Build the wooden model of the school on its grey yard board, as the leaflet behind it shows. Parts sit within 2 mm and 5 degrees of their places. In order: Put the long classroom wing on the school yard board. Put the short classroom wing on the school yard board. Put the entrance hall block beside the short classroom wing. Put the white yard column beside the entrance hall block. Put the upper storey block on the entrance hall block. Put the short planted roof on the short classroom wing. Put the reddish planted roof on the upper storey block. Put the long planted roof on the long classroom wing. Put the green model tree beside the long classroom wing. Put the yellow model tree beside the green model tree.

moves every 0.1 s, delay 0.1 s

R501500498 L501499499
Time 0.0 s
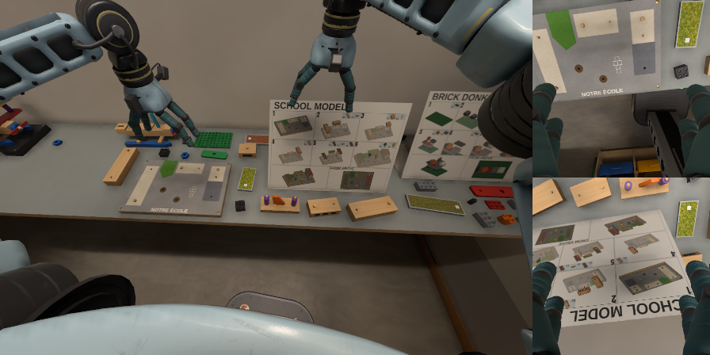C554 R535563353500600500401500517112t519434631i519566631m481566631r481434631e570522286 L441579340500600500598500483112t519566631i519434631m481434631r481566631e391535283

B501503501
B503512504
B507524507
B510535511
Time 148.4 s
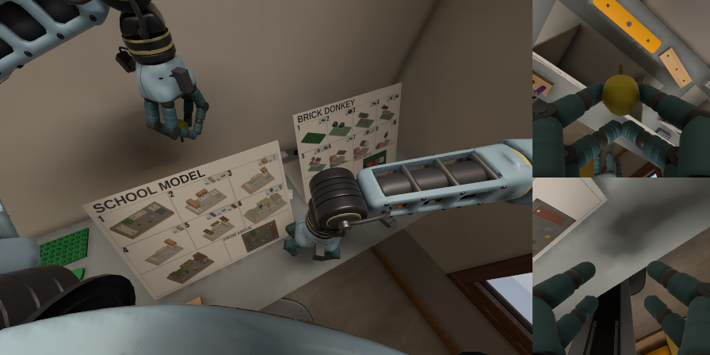C554 R527613282500600500599500483045t518470631i519531631m481530631r481469631e602541279 L463562324500600500546500589024t519520631i519479631m481494627r481507627e398531290

hold
L500499499
hold
B498502503
B493508512
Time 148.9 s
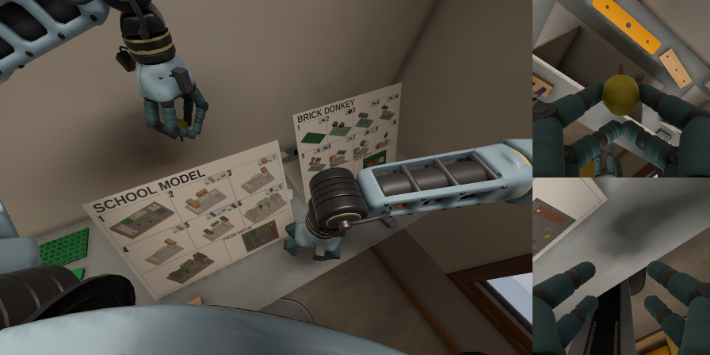C554 R527613282500600500599500483045t518470631i519531631m481530631r481469631e601541279 L462562324500600500546500589024t519520631i519479631m481494627r481507627e398531290

B486515526
B478523540
B471530552
B465536561
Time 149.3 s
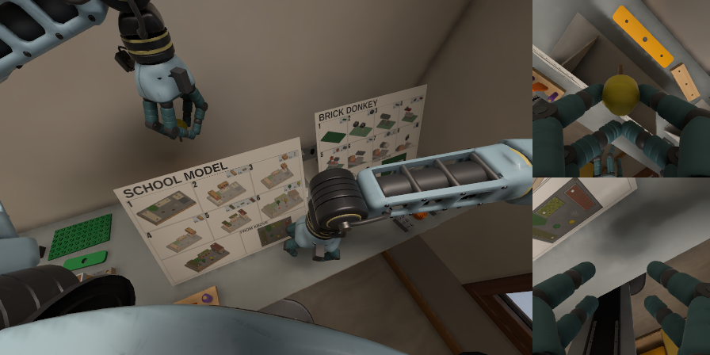C554 R527613281500600499599500483045t518470631i519531631m481530631r481469631e600541278 L462562324500600500546500589024t519520631i519479631m481494627r481507627e397531289

B460539569
B457542574
B456543577
B456543577
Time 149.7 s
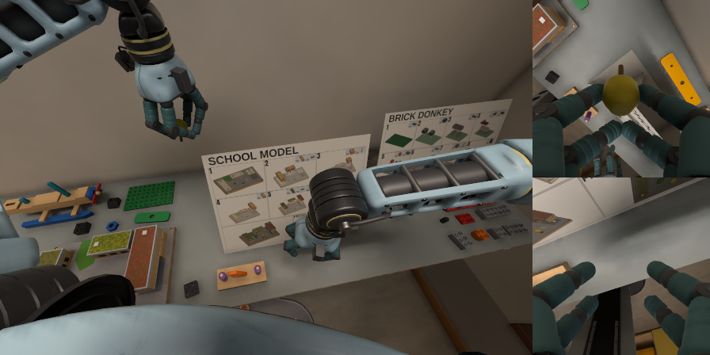C554 R527613281500600500599500483045t518470631i519531631m481530631r481469631e602541279 L462562324500600500546500589024t519520631i519479631m481494627r481507627e398531290

B458541574
B461538568
B466534560
B472529550
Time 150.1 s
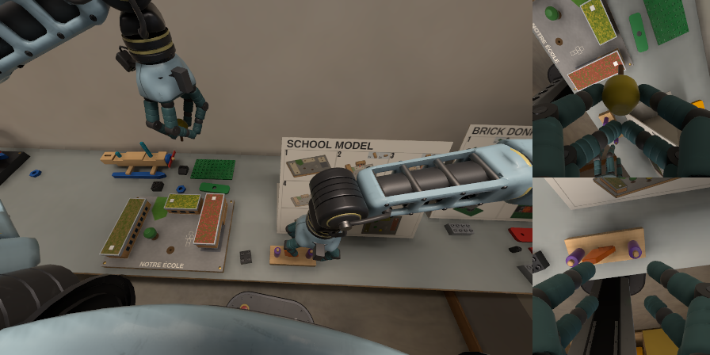C554 R528613282500600500599499483045t518470631i519531631m481530631r481469631e603541279 L463562324501600500546499589024t519520631i519479631m481494627r481507627e400531291

B479522538
B486514525
B494507511
hold
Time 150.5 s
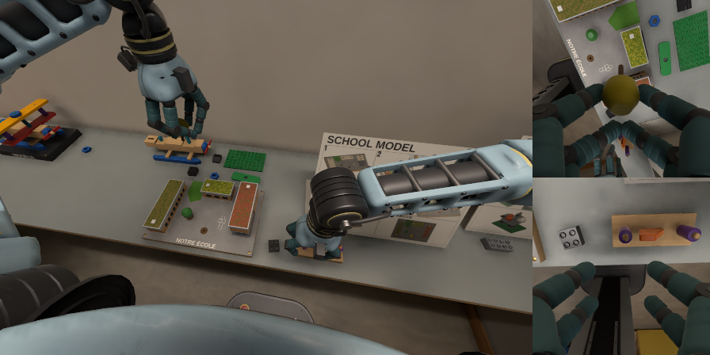C554 R528613282500600500599499483045t518470631i519531631m481530631r481469631e603541279 L463562325501600500546499589024t519520631i519479631m481494627r481507627e400531292

hold
hold
hold
L498499497
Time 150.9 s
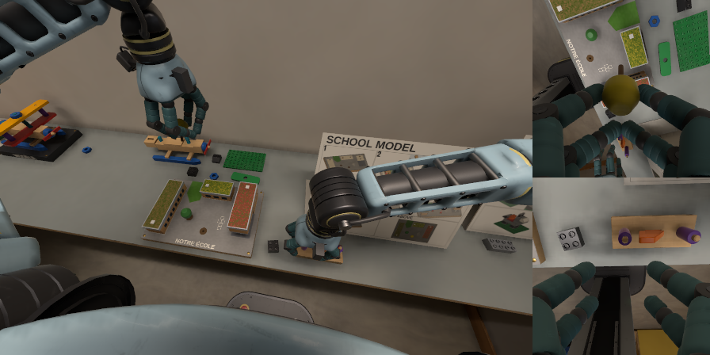C554 R527613282500600499599500483045t518470631i519531631m481530631r481469631e601541279 L462562324500600500546500589024t519520631i519479631m481494627r481507627e398531290

hold
hold
hold
hold
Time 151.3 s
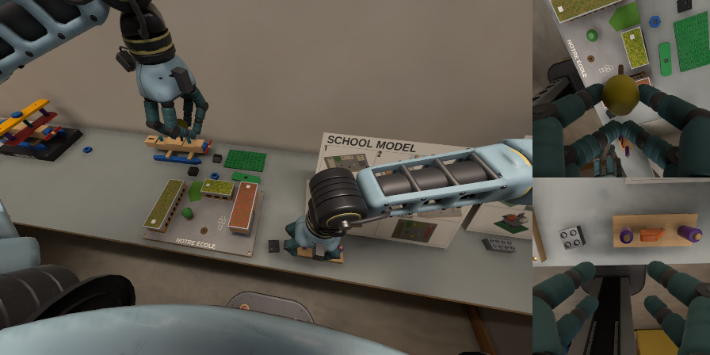C554 R527613282500600500599500483045t518470631i519531631m481530631r481469631e601541279 L462562324500600500546500589024t519520631i519479631m481494627r481507627e398531290

hold
L500506495500499499500
L499515492499498498500
L498532485498496496500
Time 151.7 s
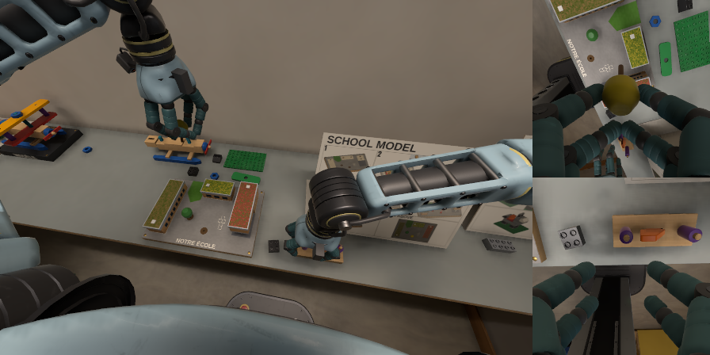C554 R527613282500600500599500483045t518470631i519531631m481530631r481469631e601541279 L462564324501600500545500589024t519520631i519479631m481494627r481507627e397532290

L496546478497494494500
L495559472497491492500
L494565469496489489500
L494569467496488488500
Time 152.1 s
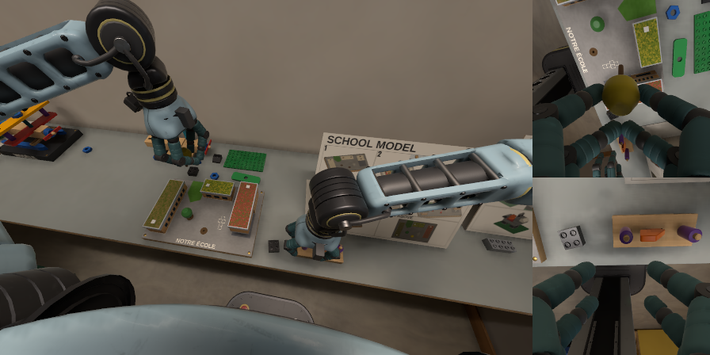C554 R527613282500600500599500483045t518470631i519531631m481530631r481469631e602541279 L461581316509600497537499593024t519520631i519479631m481494627r481507627e389541283

L494570467496487487500
L494570468497487487500
L495570470497488488500
L496569475498490490500
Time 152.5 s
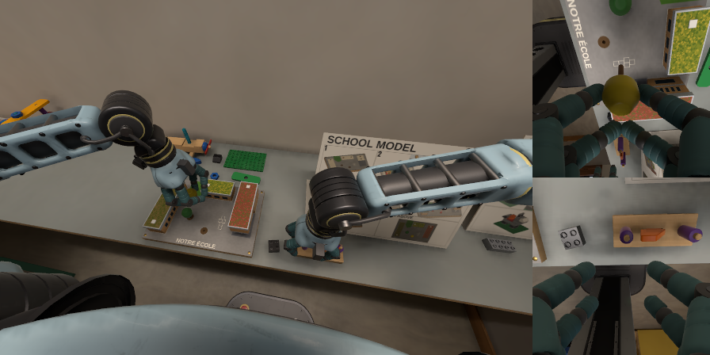C554 R527613282500600500599500483045t518470631i519531631m481530631r481469631e602541279 L460605306525597496523499597024t519520631i519480631m481494627r481507627e381550268

L497565481499493492500
L498552488
L499537494500498498500
L500520497
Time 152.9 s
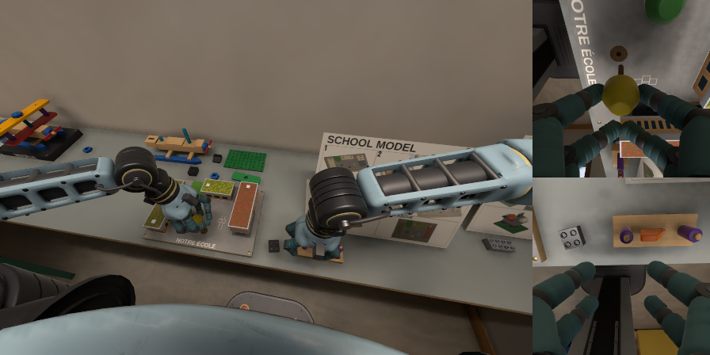C554 R527613282500600500599500483045t518470631i519531631m481530631r481469631e602541279 L459624301532595496517499599024t519520631i519480631m481494627r481507627e380553263

hold
hold
hold
Lt500490498i500520492
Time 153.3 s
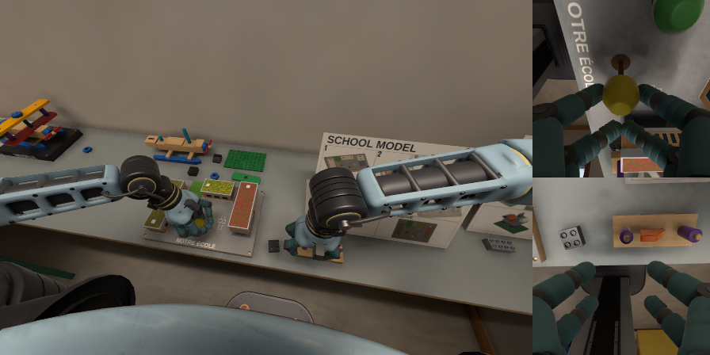C554 R527613282500600500599500483045t518470631i519531631m481530631r481469631e602541279 L459626301532595496516499599024t519520631i519480631m481494627r481507627e380553264

hold
hold
hold
L501500500
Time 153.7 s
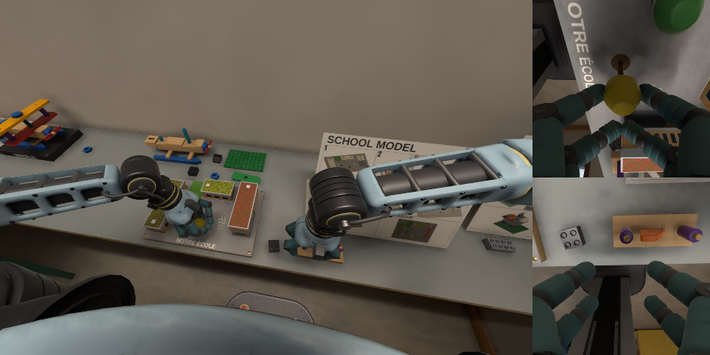C554 R527613282500600500599500483045t518470631i519531631m481530631r481469631e602541279 L459626301532595496516498599024t519521632i519481630m481494627r481507627e380553264

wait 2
L501499499
hold
Lt500489496i500518493
hold
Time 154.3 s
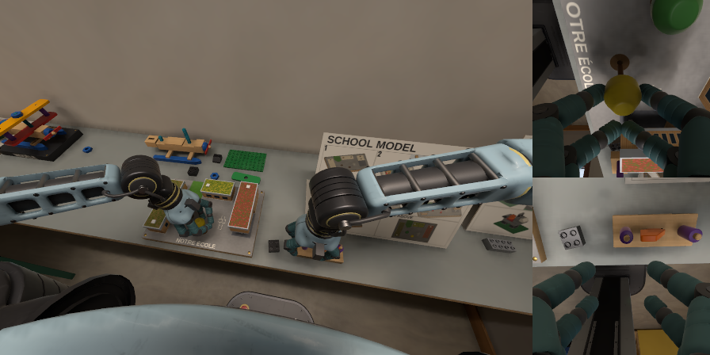C554 R527613282500600500599500483045t518470631i519531631m481530631r481469631e602541279 L459626301532595496516498599024t519521632i519481630m481494627r481507627e380553264

L501501498501500500500
L501503497503500500500
L501504496504500500500
L501504497
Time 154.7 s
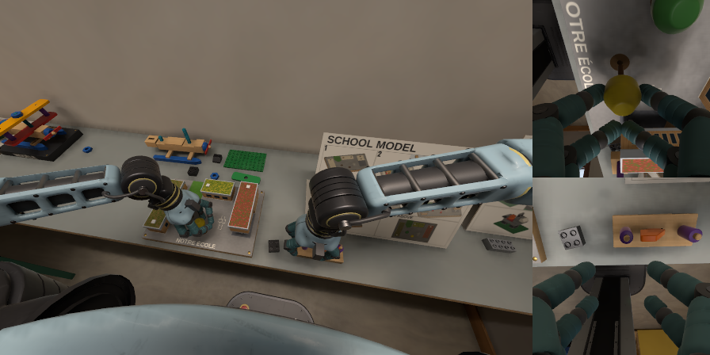C554 R527613282500600500599500483045t518470631i519531631m481530631r481469631e602541279 L459627301532595498516497599024t519521631i519481630m481494627r481507627e380553263

L501504498
L501503499
L501503499
hold
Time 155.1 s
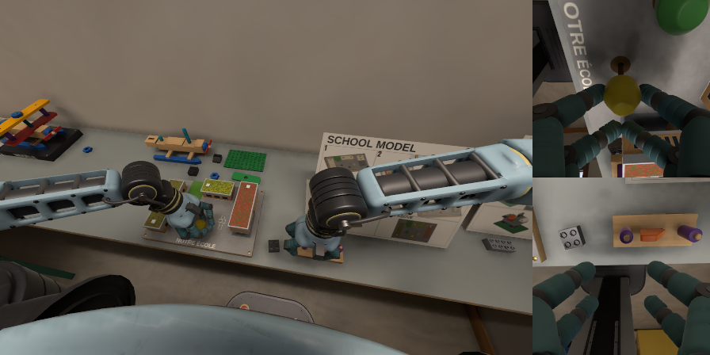C554 R527613282500600500599500483045t518470631i519531631m481530631r481469631e602541279 L459628301532595500516495599024t519521631i519481630m481494627r481507627e380553263

hold
hold
L500498500
L499495500500500501500
hold
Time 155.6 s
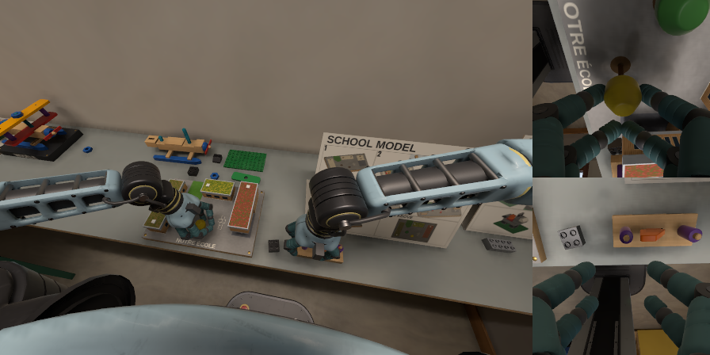C554 R527613282500600500599500483045t518470631i519531631m481530631r481469631e602541279 L459628301531595500516495599024t519521631i519481630m481494627r481507627e380553263

L500497499
L500501498
L501503499
L501503499
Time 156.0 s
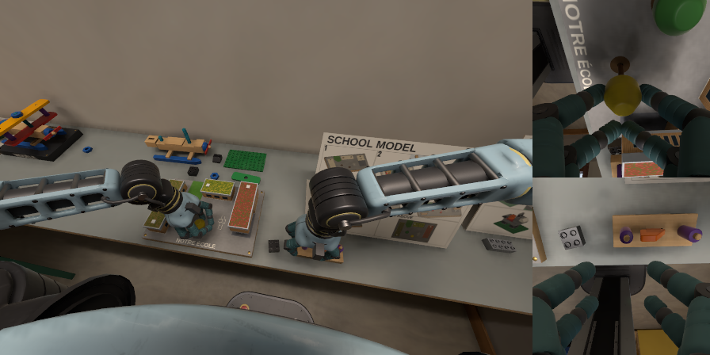C554 R527613282500600500599500483045t518470631i519531631m481530631r481469631e602541279 L459628301531595500516495599024t519521631i519481630m481494627r481507627e380553263

L501503499
hold
L500501499
hold
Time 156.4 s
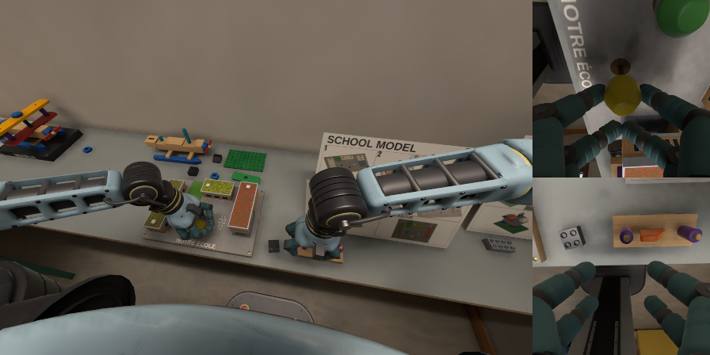C554 R527613282500600500599500483045t518470631i519531631m481530631r481469631e602541279 L459629301531595500516495599024t519521631i519481630m481494627r481507627e380553264

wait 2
L501501499
L500503499
L500505499
L500506499
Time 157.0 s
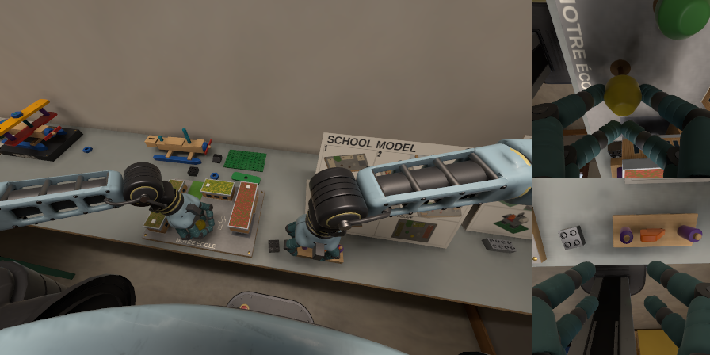C554 R527613282500600500599500483045t518470631i519531631m481530631r481469631e602541279 L459630301531595500516495599024t519521631i519481630m481494627r481507627e380553264

L501506499
L501505499
hold
L500501499
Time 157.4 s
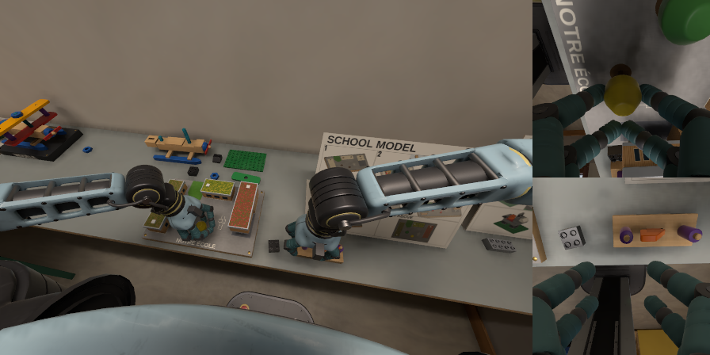C554 R527613282500600500599500483045t518470631i519531631m481530631r481469631e602541279 L459632301531595500516495599024t519521631i519481630m481494627r481507627e380554264

hold
hold
Lt500494499i500509498m500501500r500499500
Lt500499500i500499500m500501500r500501500
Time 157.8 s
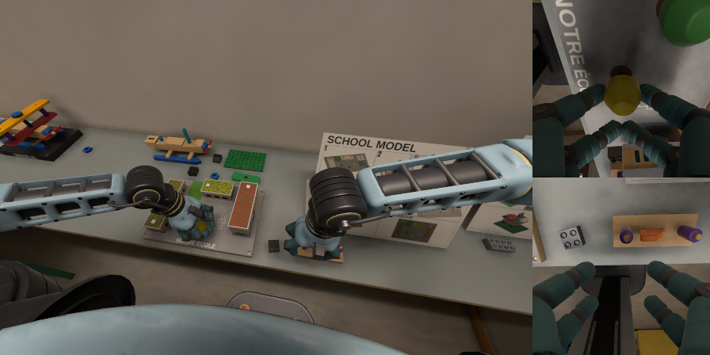C554 R527613282500600500599500483045t518470631i519531631m481530631r481469631e602541279 L459632301531595500516495599024t519521631i519481630m481494627r481508627e380554264

Lt500502500i500498500m500498500r500502500
Lt500504499i500496499m500496500r500504500
Lt500509500i500492500m500485502r500513502
Lt500509500i500491500m500482503r500516503
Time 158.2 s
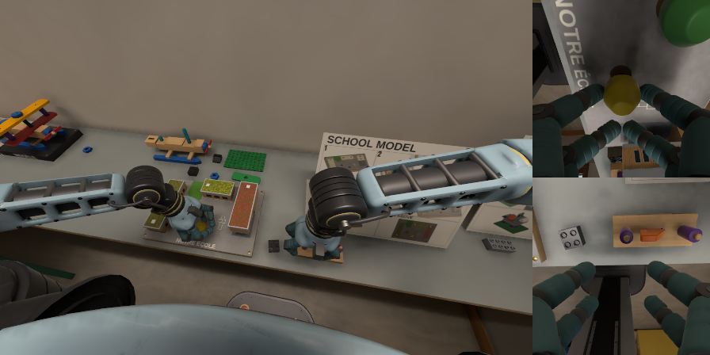C554 R527613282500600500599500483045t518470631i519531631m481530631r481469631e602541279 L459632301531595500516495599033t519525631i519476630m481490627r481512627e380554264

Lt500504500i500495500m500483503r500515503
Li500498500m500489502r500511502
Lm500493502
Lt500499500r500504501
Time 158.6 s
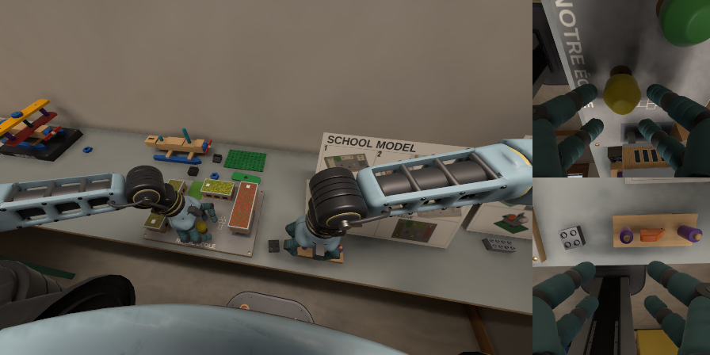C554 R527613282500600500599500483045t518470631i519531631m481530631r481469631e602541279 L459632301531595500516495599043t519530631i519471631m481473630r481527630e380554264

hold
hold
L501493499
L501484500
L502469506501500502500
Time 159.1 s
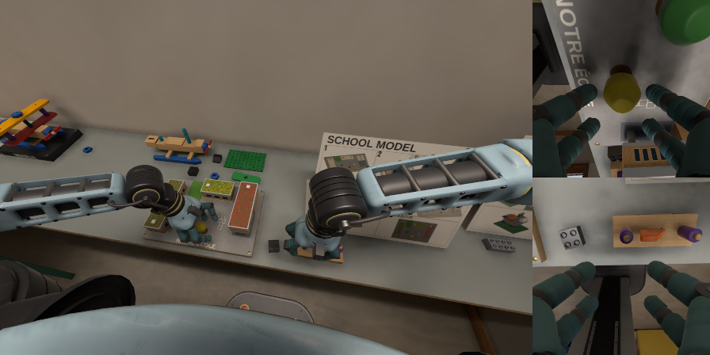C554 R527613282500600500599500483045t518470631i519531631m481530631r481469631e602541279 L459630301531595500516495599042t519529631i519471631m481471631r481529631e380553264

L504458516501500504500
L507454531500500508500e511492533
L510456546500500512500e521488552
L513461558500501516500e533484564
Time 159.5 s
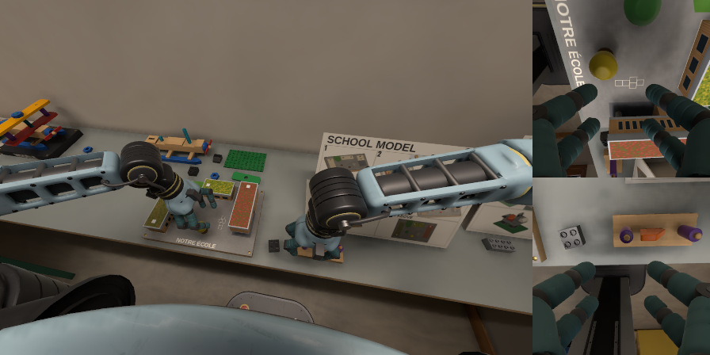C554 R527613282500600500599500483045t518470631i519531631m481530631r481469631e602541279 L460617310524597500517496599042t519529631i519471631m481471631r481529631e383552271

L515466563500500517500e539482565
L515470562501500516500e544483559
L514474557501500514500e542484548
L511480544501500510500
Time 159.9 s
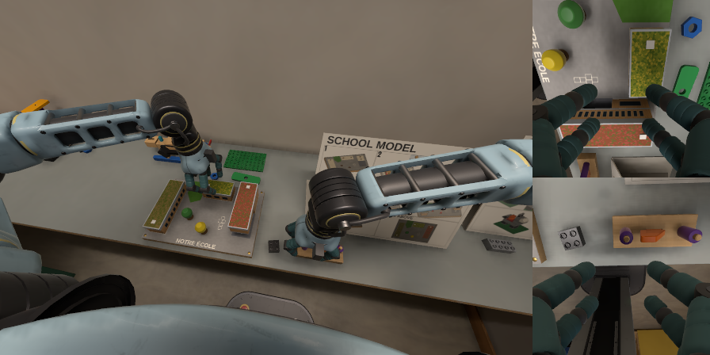C554 R527613282500600500599500483045t518470631i519531631m481530631r481469631e601541279 L464607330506600500517499598042t519529631i519471631m481471631r481529631e395546291

L507486530501500506500
L504492516
L501496507
hold
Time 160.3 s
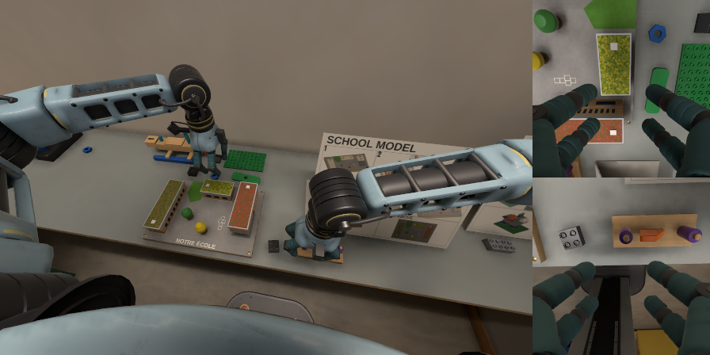C554 R527613282500600500599500483045t518470631i519531631m481530631r481469631e601541279 L466603338501600500517500598042t519529631i519471631m481471631r481529631e401544296

hold
hold
hold
hold
